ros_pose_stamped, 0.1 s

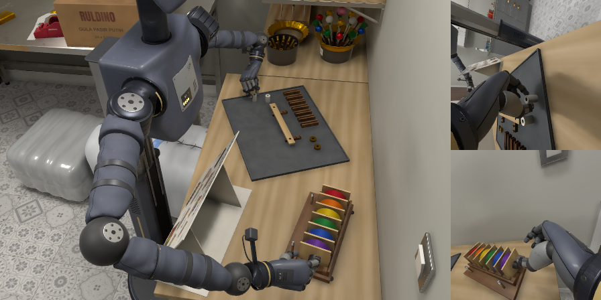R 537 -277 188, 15 80 -58, 98 -6 17, 22, tips 15 21 124, 15 73 125, 6 44 74, -10 40 66, -21 39 59. L 155 532 36, 40 -23 -89, 50 86 0, 9, tips 15 -30 125, 15 -64 126, 6 -43 74, -10 -40 66, -21 -39 60. Base. Camera 595 -914 1170, -27 67 -69, 94 33 -4
right_pose: {position: {x: 0.5374, y: -0.2768, z: 0.1879}, orientation: {x: -0.620, y: -0.635, z: -0.383, w: 0.256}}
right_gripper: {position: 0.0222}
right_thumb: {thumb_x: 0.0153, thumb_y: 0.0211, thumb_z: 0.1244}
right_index: {index_x: 0.0154, index_y: 0.0728, index_z: 0.1255}
right_middle: {middle_x: 0.0065, middle_y: 0.0438, middle_z: 0.0741}
right_ring: {ring_x: -0.0096, ring_y: 0.0404, ring_z: 0.0659}
right_little: {little_x: -0.0210, little_y: 0.0388, little_z: 0.0594}
left_pose: {position: {x: 0.1554, y: 0.5324, z: 0.0361}, orientation: {x: 0.253, y: 0.938, z: -0.063, w: 0.230}}
left_gripper: {position: 0.0088}
left_thumb: {thumb_x: 0.0153, thumb_y: -0.0296, thumb_z: 0.1246}
left_index: {index_x: 0.0151, index_y: -0.0637, index_z: 0.1259}
left_middle: {middle_x: 0.0064, middle_y: -0.0432, middle_z: 0.0737}
left_ring: {ring_x: -0.0099, ring_y: -0.0403, ring_z: 0.0660}
left_little: {little_x: -0.0214, little_y: -0.0393, little_z: 0.0597}
base: {forward: 0.0000, left: 0.0000, turn_left: 0.000}

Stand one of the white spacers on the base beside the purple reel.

right_pose: {position: {x: 0.5373, y: -0.2772, z: 0.1879}, orientation: {x: -0.620, y: -0.635, z: -0.383, w: 0.256}}
right_gripper: {position: 0.0218}
right_thumb: {thumb_x: 0.0150, thumb_y: 0.0205, thumb_z: 0.1244}
right_index: {index_x: 0.0154, index_y: 0.0725, index_z: 0.1255}
right_middle: {middle_x: 0.0065, middle_y: 0.0439, middle_z: 0.0743}
right_ring: {ring_x: -0.0097, ring_y: 0.0404, ring_z: 0.0658}
right_little: {little_x: -0.0208, little_y: 0.0388, little_z: 0.0590}
left_pose: {position: {x: 0.1549, y: 0.5327, z: 0.0360}, orientation: {x: 0.253, y: 0.938, z: -0.062, w: 0.230}}
left_gripper: {position: 0.0037}
left_thumb: {thumb_x: 0.0152, thumb_y: -0.0316, thumb_z: 0.1246}
left_index: {index_x: 0.0161, index_y: -0.0593, index_z: 0.1258}
left_middle: {middle_x: 0.0065, middle_y: -0.0435, middle_z: 0.0734}
left_ring: {ring_x: -0.0100, ring_y: -0.0402, ring_z: 0.0659}
left_little: {little_x: -0.0207, little_y: -0.0395, little_z: 0.0593}
base: {forward: -0.0002, left: 0.0000, turn_left: 0.000}
